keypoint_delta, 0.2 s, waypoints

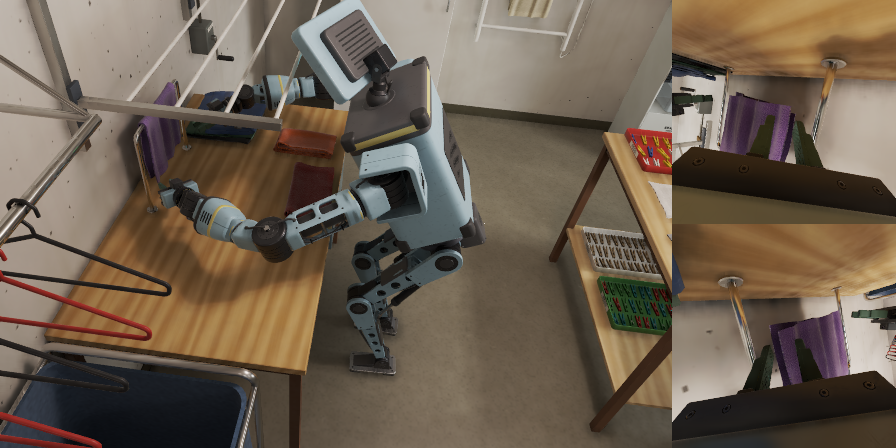R -436 1097 1648, -75 28 -59, 62 -1 -79, 31. L -478 1110 1324, -60 27 75, -78 -2 -62, 27. Base. Camera 1994, 4 69 73, 100 -6 0

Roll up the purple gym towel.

R474502501505498488516498486 L475506506511500513515500508 B500500500
